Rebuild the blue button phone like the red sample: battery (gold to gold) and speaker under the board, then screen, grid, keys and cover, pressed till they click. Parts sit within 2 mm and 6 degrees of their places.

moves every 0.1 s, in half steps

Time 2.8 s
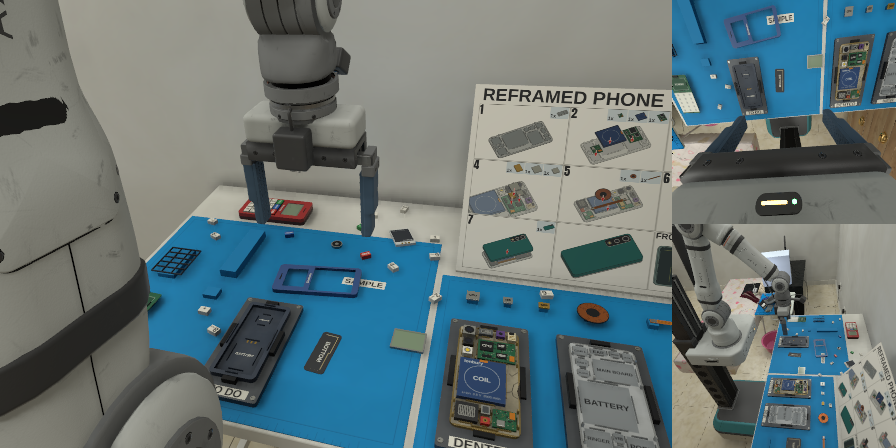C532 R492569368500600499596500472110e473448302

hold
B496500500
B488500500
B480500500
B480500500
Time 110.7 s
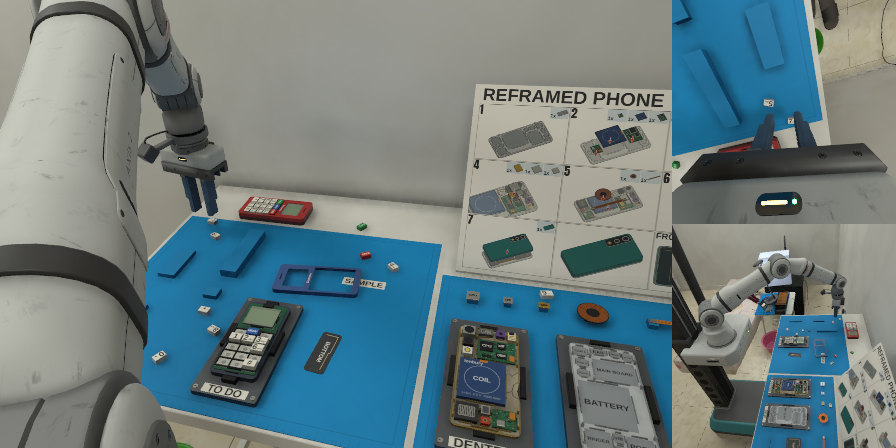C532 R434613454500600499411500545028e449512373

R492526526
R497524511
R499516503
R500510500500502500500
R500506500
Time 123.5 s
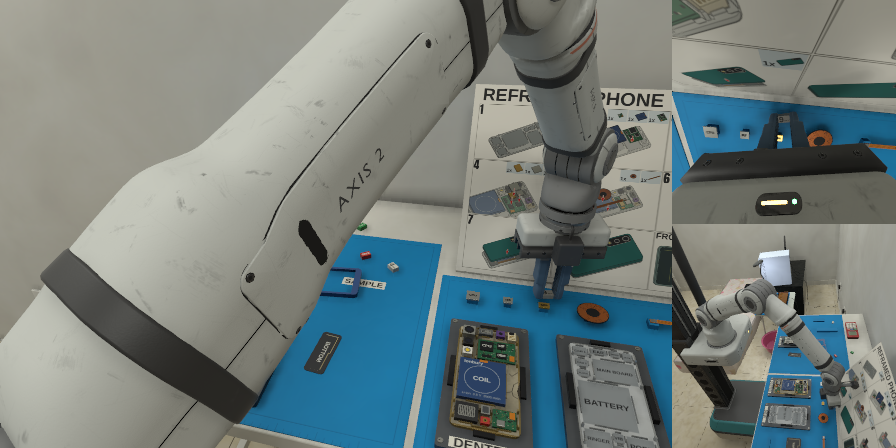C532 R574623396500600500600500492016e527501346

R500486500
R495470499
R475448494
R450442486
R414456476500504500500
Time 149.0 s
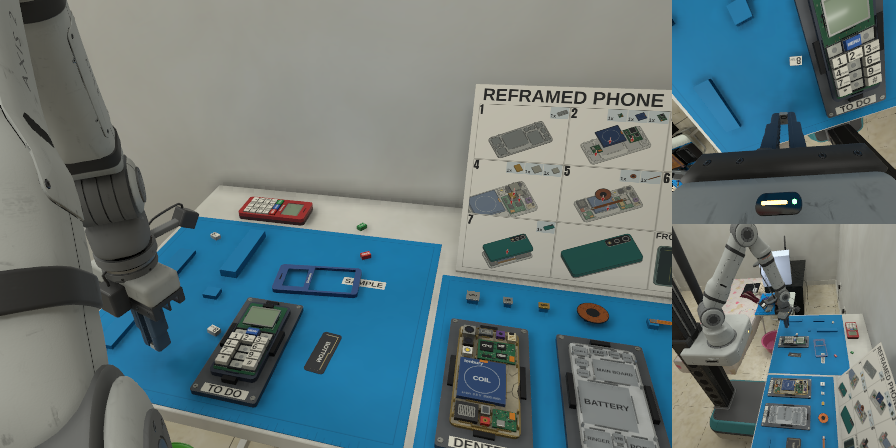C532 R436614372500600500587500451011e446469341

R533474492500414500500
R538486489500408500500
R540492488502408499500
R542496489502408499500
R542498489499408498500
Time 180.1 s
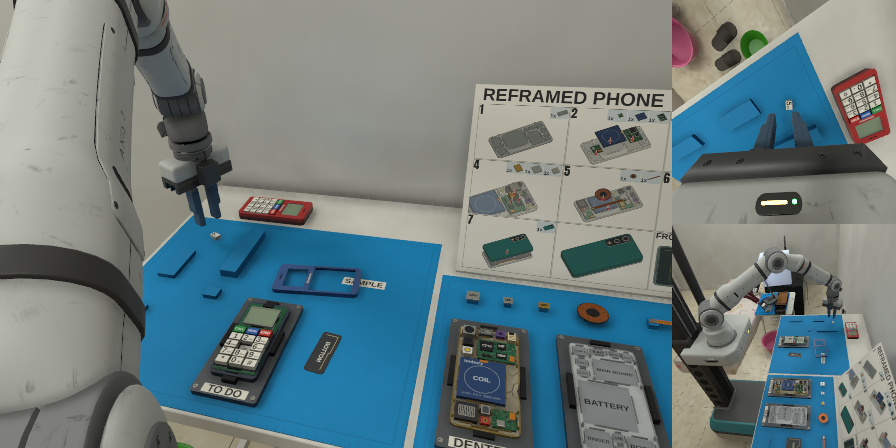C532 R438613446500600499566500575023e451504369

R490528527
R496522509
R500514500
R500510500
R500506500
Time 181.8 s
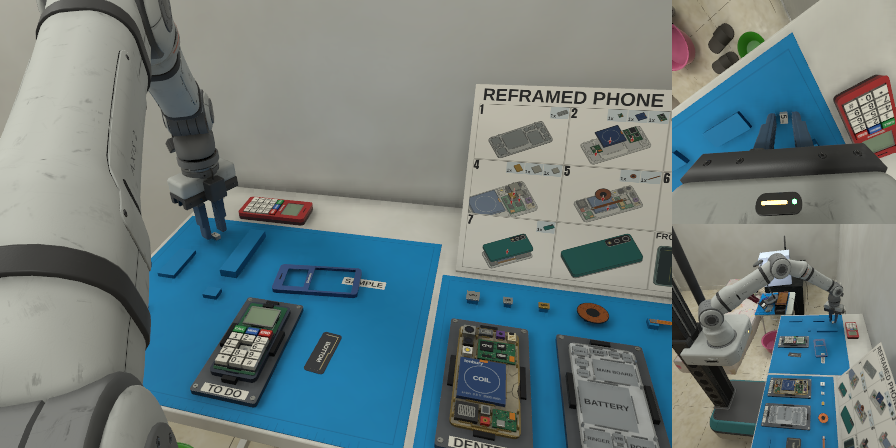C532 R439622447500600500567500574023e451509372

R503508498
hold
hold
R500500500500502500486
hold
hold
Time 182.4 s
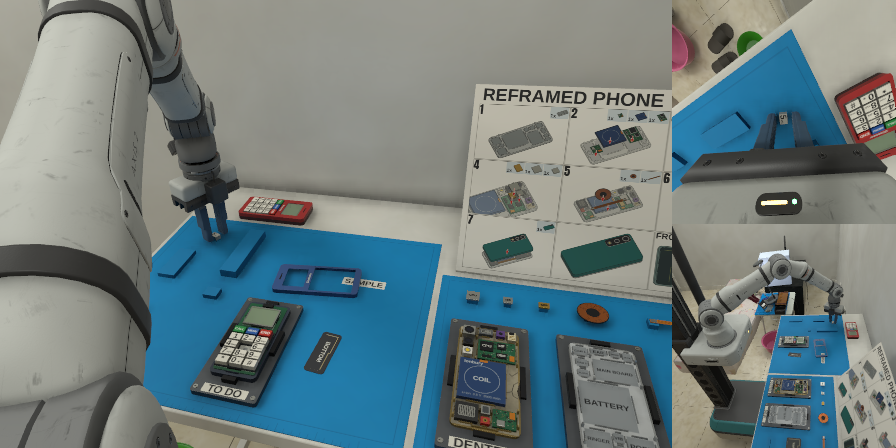C532 R439623447500600500568500574022e451510372

hold
hold
hold
hold
R499500498500500500497
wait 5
R500486500
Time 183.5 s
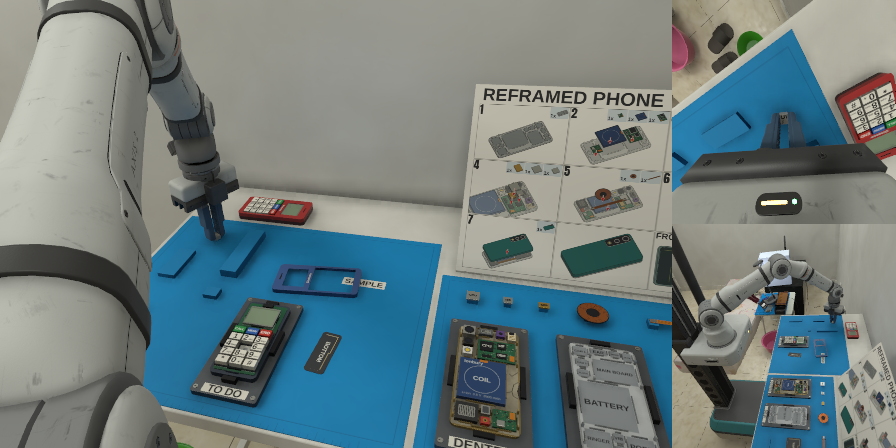C532 R439623447500600500568500574010e451510372

R501470497500498500500
R507448480502496499500
R516442453500492500500
R528454421500486500500
R537478394499480498500
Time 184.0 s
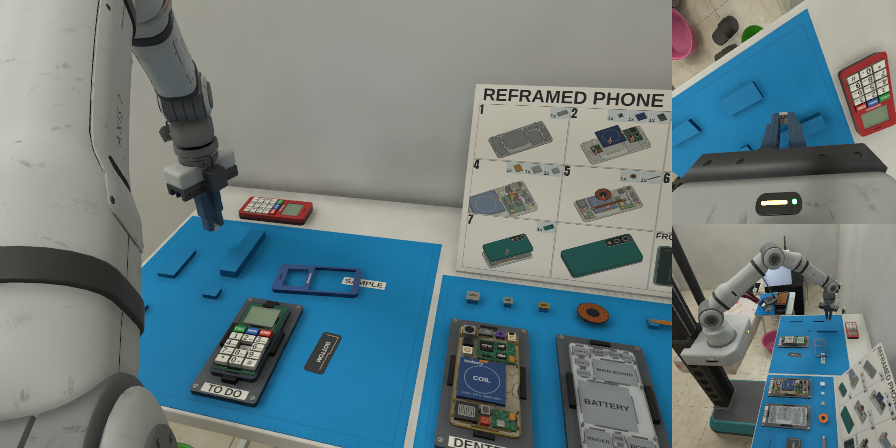C532 R443612435500600500562500579010e453496366

R543496380499476498500
R543500377498474501500
R542500375498474501500
R542500375497474499500
R542500375499474498500
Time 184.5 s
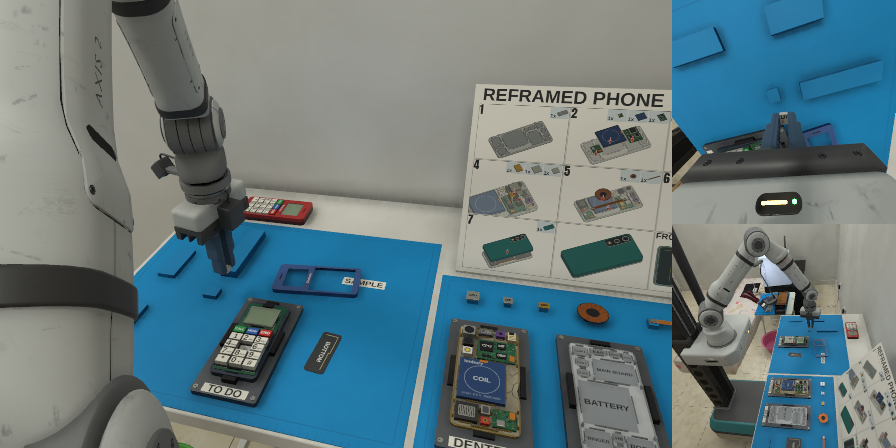C532 R454611404500600500542500591010e459477352

R543500380499474498500
R540500383499476498500
R538502392497480499500
R530506410497486499500
R525508432
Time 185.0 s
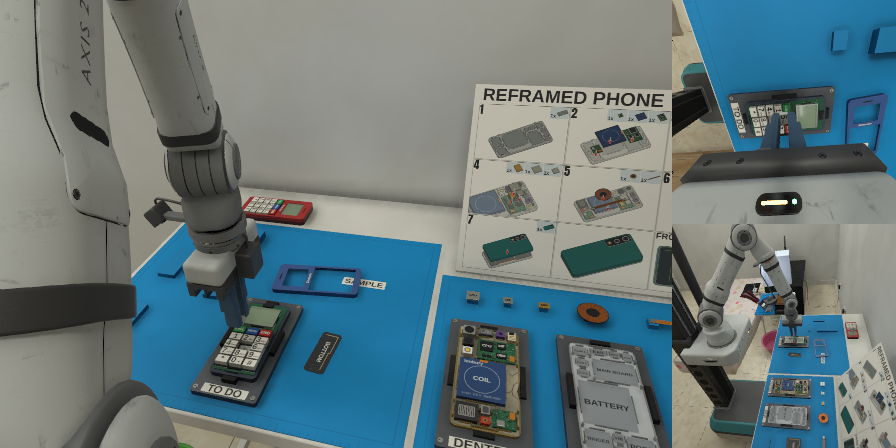C532 R462612378500600500526500596010e464468341

R516512456500498500500
R508516474
R505516488
R501512497
R501506502
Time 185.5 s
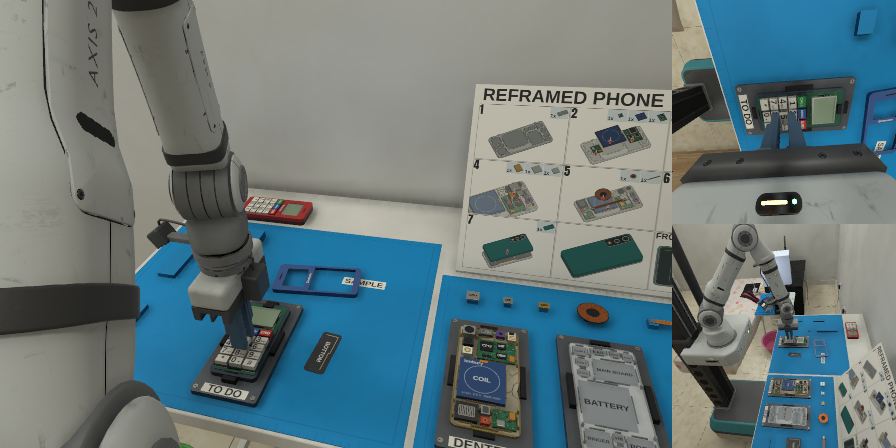C532 R465615372500600500525500597010e465468342

hold
R500502500
hold
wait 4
R499502498
R499504498
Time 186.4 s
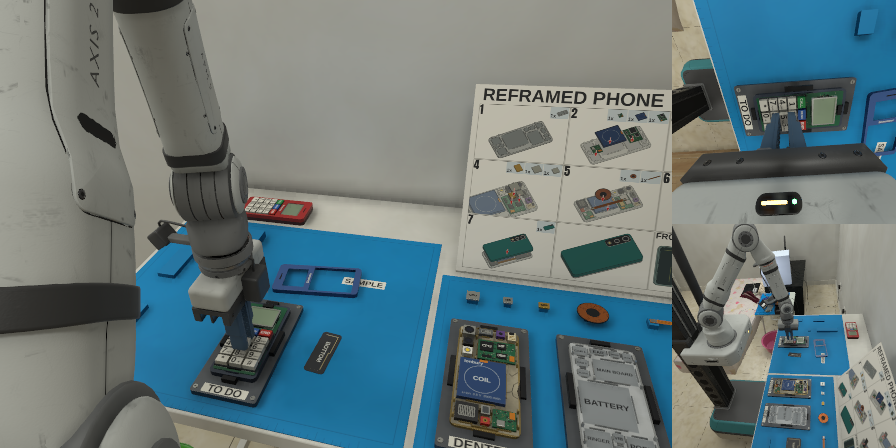C532 R465616372500600500525500597010e465469343

R500506500498498501500
R500506500
R500506500500500500500
hold
R500500500500500500505
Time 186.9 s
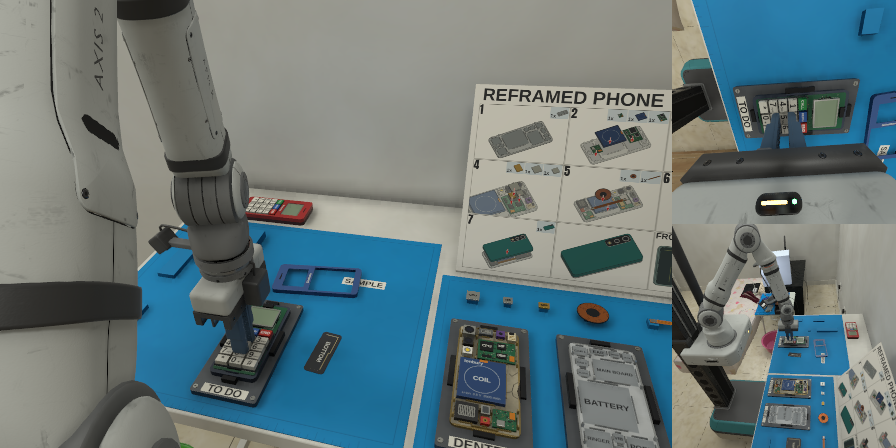C532 R465617372500600499525501597010e465470344

hold
hold
hold
hold
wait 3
R501486502
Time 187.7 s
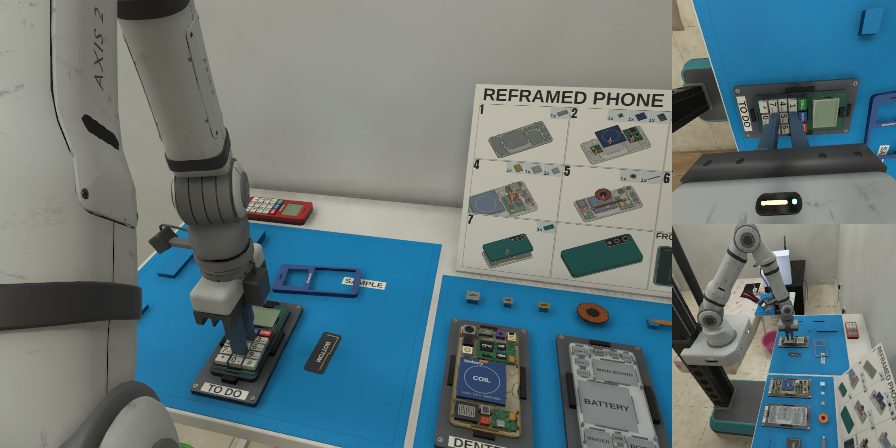C532 R465617372500600499525501597015e465470344

R505472509500500500540
R521470536500498500540
R540476567500496500540
R555488597500494500540
R564494609502492499540
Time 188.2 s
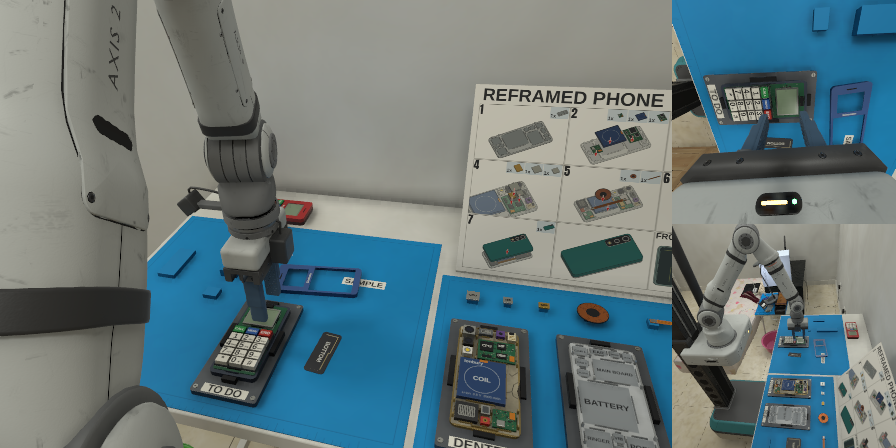C532 R473611387500600499522501598049e470469343

R566500612502492499535
R563502607502492499500
R552510588502492499500
R540518567
R523526540
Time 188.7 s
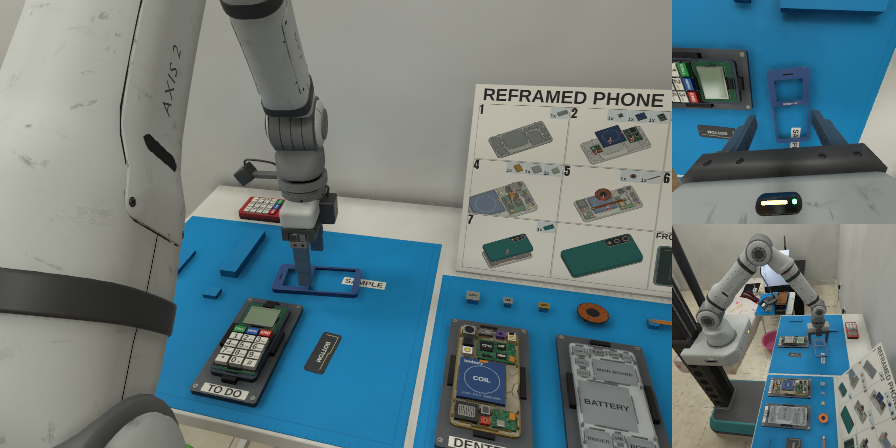C532 R487614410500600500516500599079e478480354

R510528517
R502522503
R500512500
R500506500
R500504500
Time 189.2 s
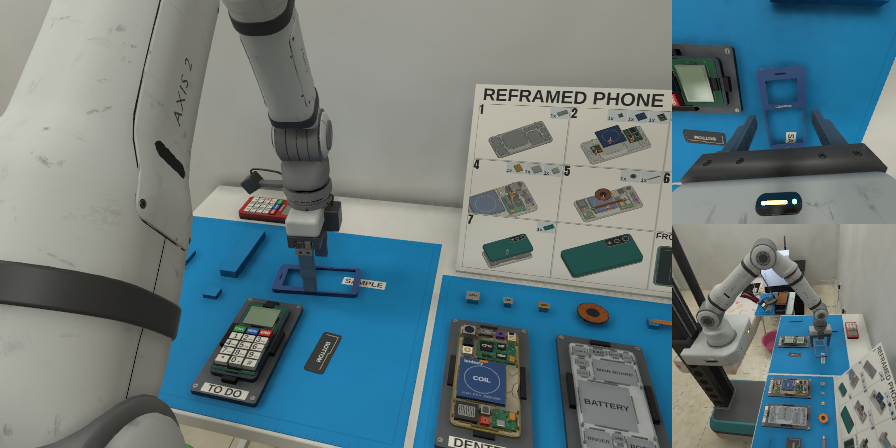C532 R487618411500600500516500599079e479484357

hold
hold
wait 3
R500506500
R500514500
R502520499
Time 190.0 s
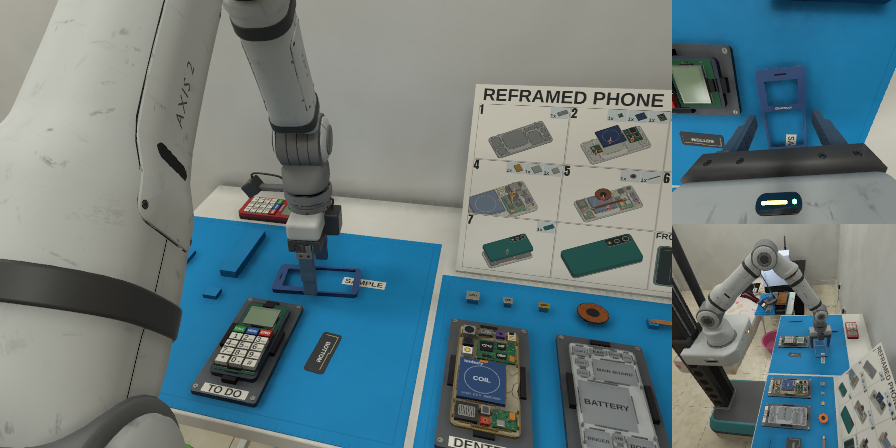C532 R487620411500600500516500599079e479485358

R502520499
R500514500
hold
R500502500
R500500500500500500478
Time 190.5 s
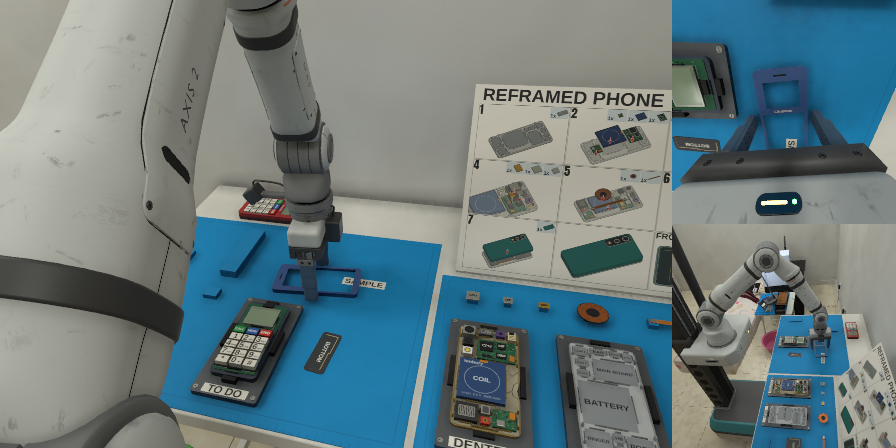C532 R488623411500600500516500599079e479487359

hold
R500500500
hold
hold
hold
hold
R500500500500500500490
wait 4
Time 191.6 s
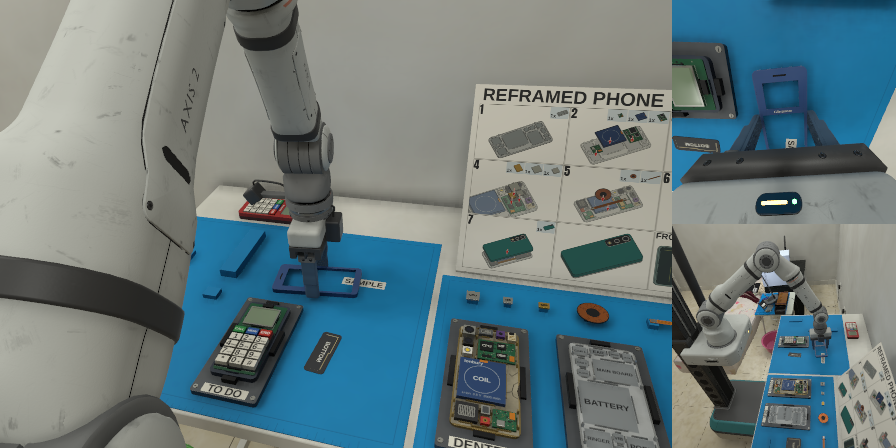C532 R488623411500600500516500599065e479487360

R500486500
R499472498500502500500
R493454488500522500500
R486444476500546500500
R475454461500570500500
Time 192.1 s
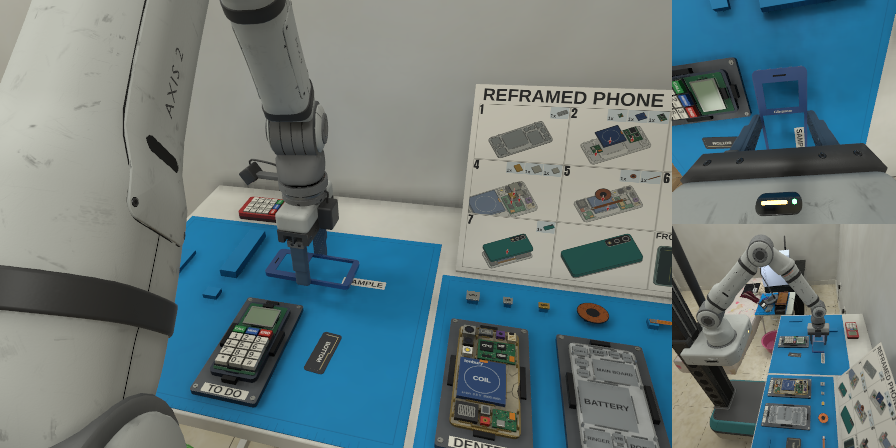C532 R486613408501600500537499593065e478481355

R465474449498584501500
R461492442498590501500
R461498442500592500500
R462498439500594500500
R460500440500594500500
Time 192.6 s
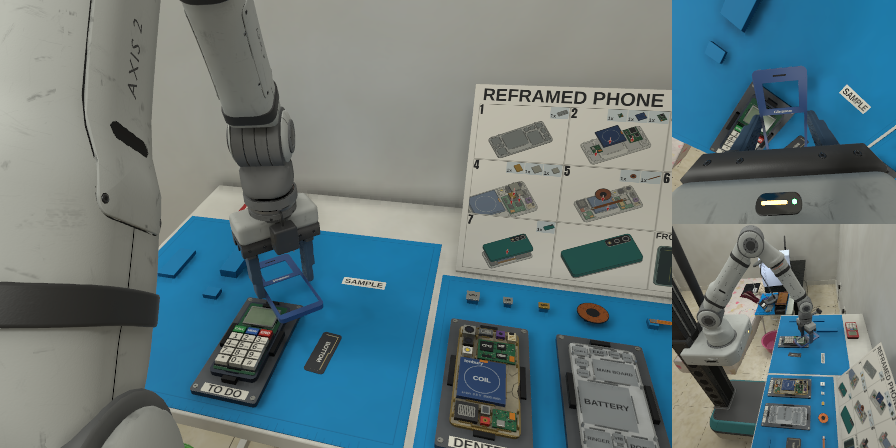C532 R476611393501600500593499537065e472473347

R462500439498592501500
R461502442498588501500
R466506446500572500500
R471510455500550500500
R479514468501526502500
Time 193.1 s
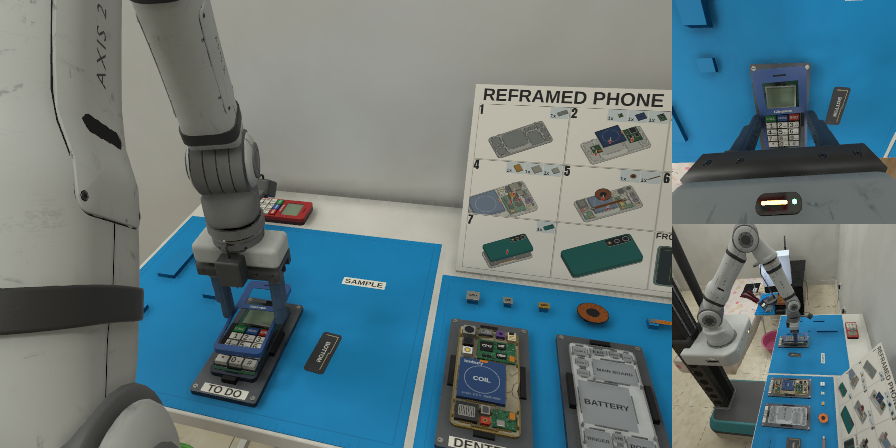C532 R467613380501600499597499477065e467469343

R486516480
R495516491
R499512498
R500508500
R500504500
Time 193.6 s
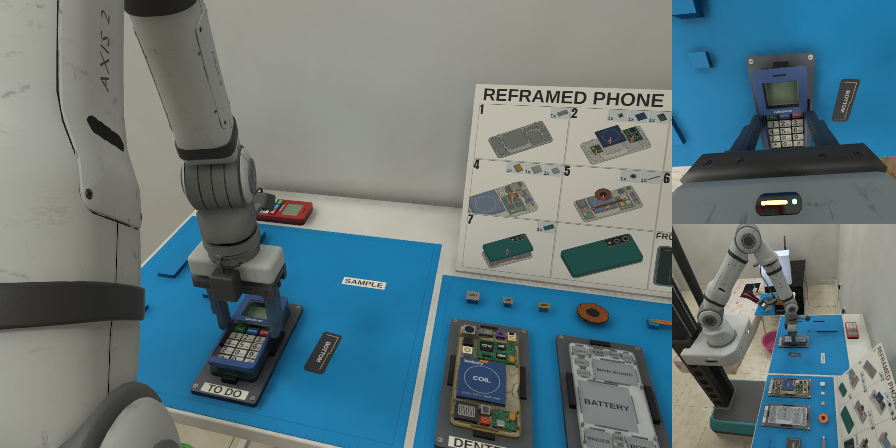C532 R466616378500600499597500475065e466470345

hold
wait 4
R502502499499502498500
hold
R500506500
R500510500
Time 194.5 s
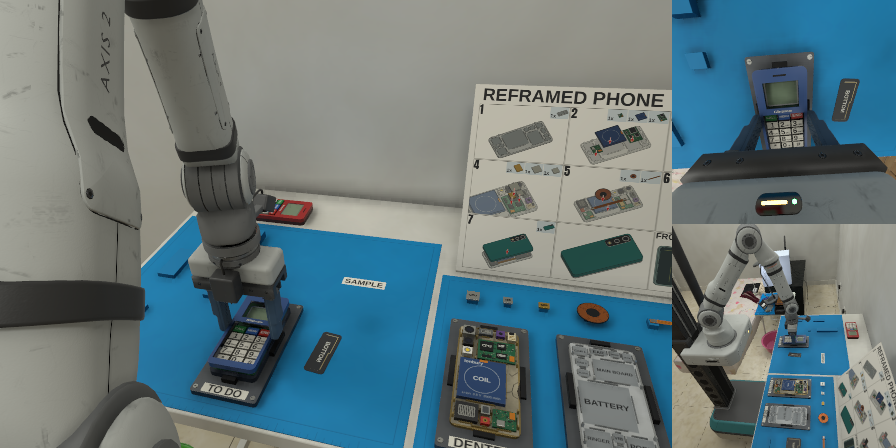C532 R466617378501600499597499474065e466471346

R500510500
R500506500
R500502500
R500502500500500500510
R500500500500500500507
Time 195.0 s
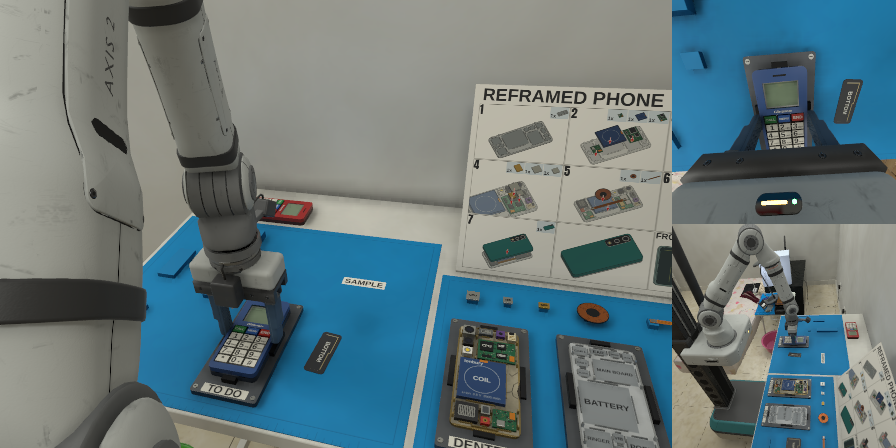C532 R466618378501600499597499474065e466472347

hold
hold
hold
hold
R501494502
R501488506
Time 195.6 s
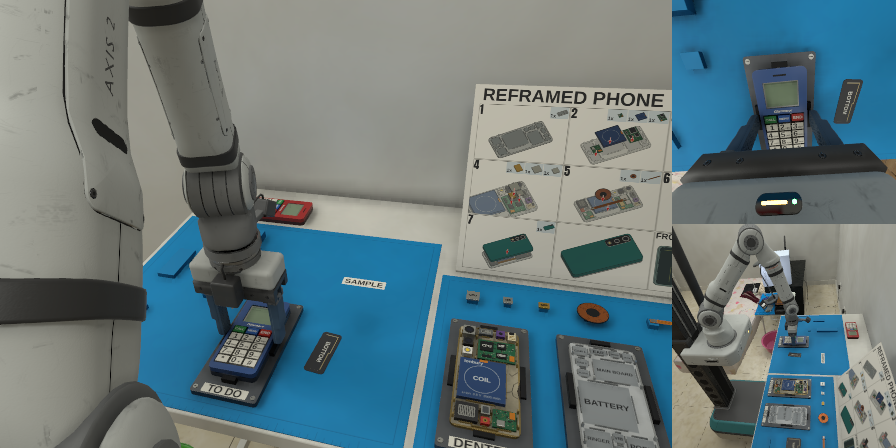C532 R466618378501600499597499474072e466472347

R504488519
R508494530501500502500
R507498528
R507500519
R502500508
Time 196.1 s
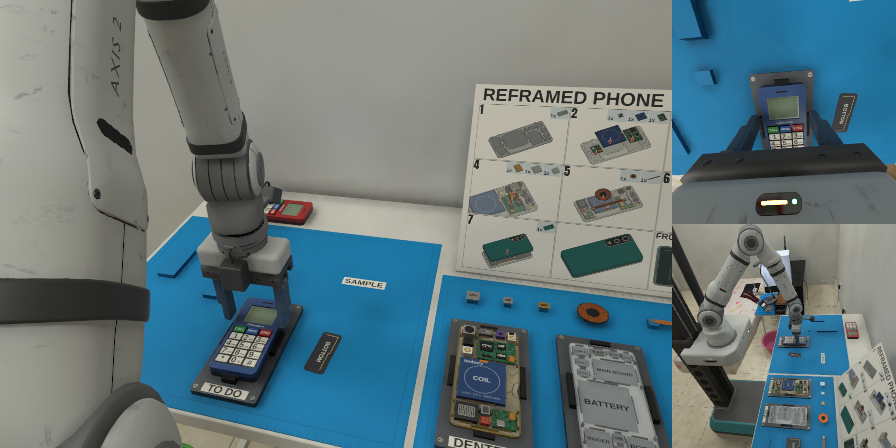C532 R468617383500600499597500474072e467472347

hold
hold
R500500500500500500473
hold
hold
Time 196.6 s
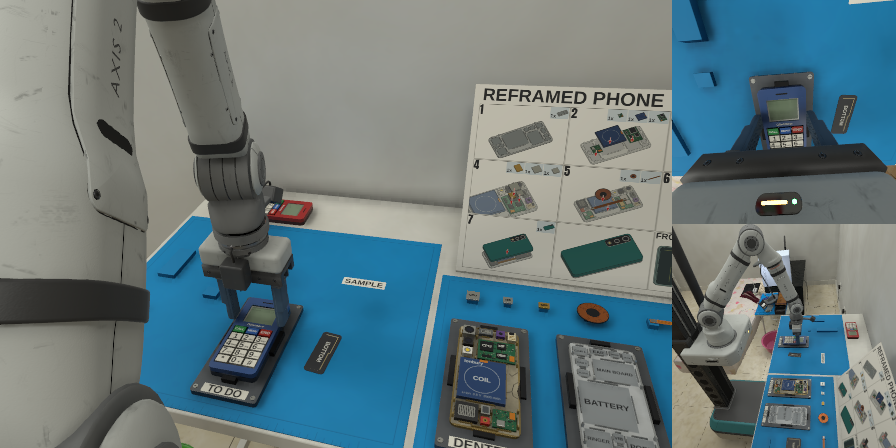C532 R468617384500600499597500474059e467472347

hold
hold
hold
R499504498
R499510498
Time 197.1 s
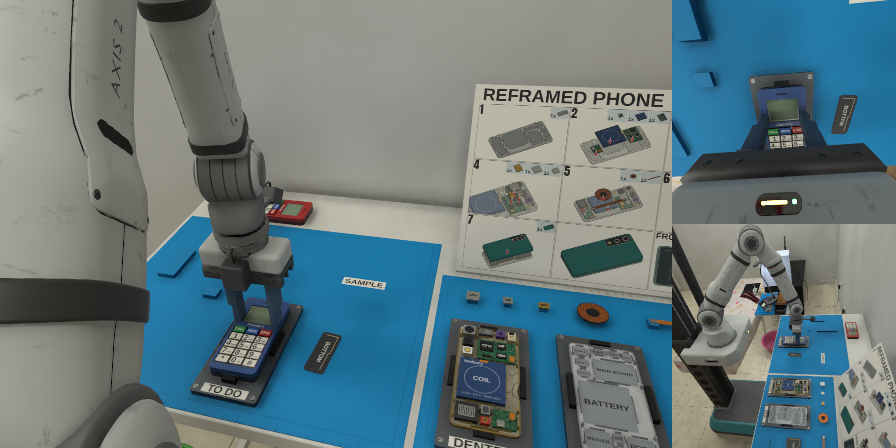C532 R468617384500600499597500474045e467473348

R500518500
R500520500
R500522500
R501522502
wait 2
R501510502
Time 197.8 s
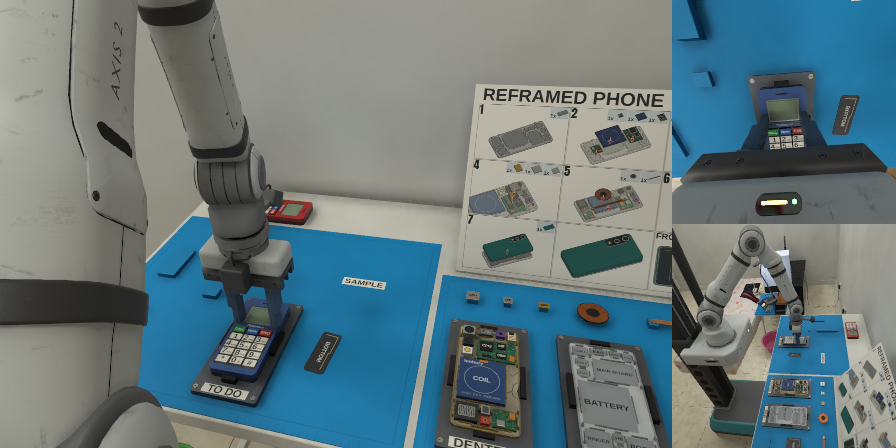C532 R468618384500600499597500474045e467473349

R500494500
R501464497
R500432493503500501540
R500412484503500501540
R500412477500500500540
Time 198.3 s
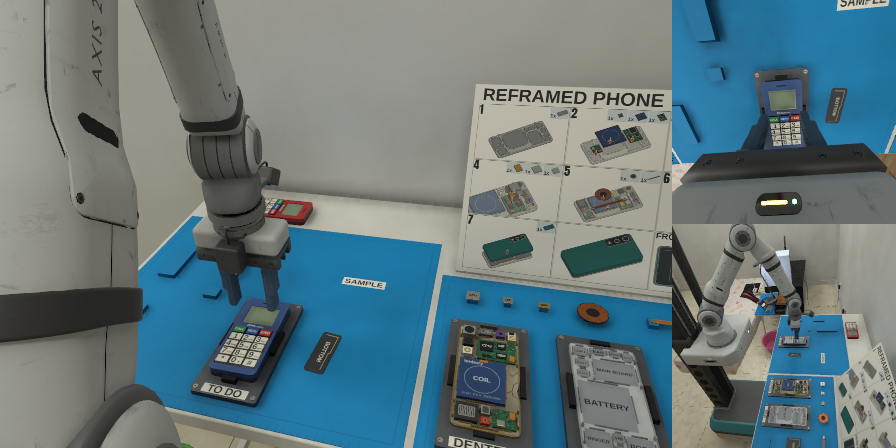C532 R468607382500600500597500474049e467465339

R498428478499500498540
R499446479500500500540
R499466487500500500540
R502480492498500501534
R500490496
